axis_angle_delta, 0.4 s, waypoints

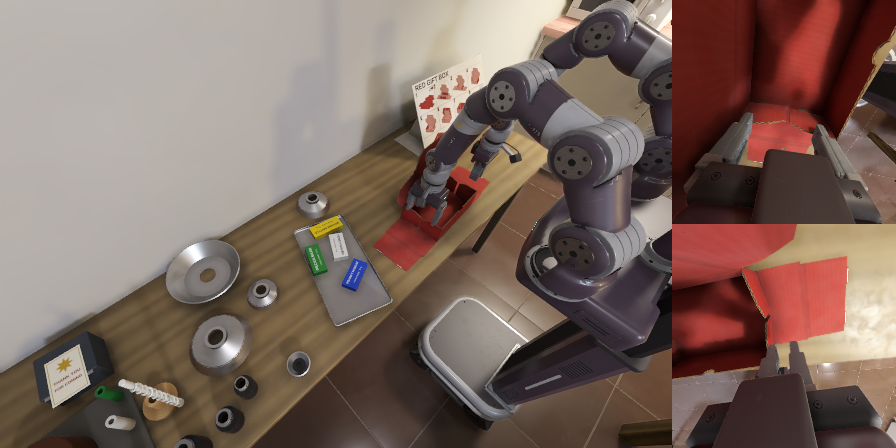R 398 -151 107, 1 1 -100, 8 -100 -1, 18. L 421 105 84, 0 1 -100, -100 -9 0, 86. Base. Camera 128 723 844, 46 -40 -79, -66 -75 -1

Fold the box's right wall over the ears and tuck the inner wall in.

right position: 3.9 -10.6 -3.1; rotation: -0.99 -0.16 -0.02 0.7
left position: -0.2 0.0 -1.2; rotation: -0.12 0.99 -0.03 1.8; gripper: 8.6
base: 0.0 0.0 0.0
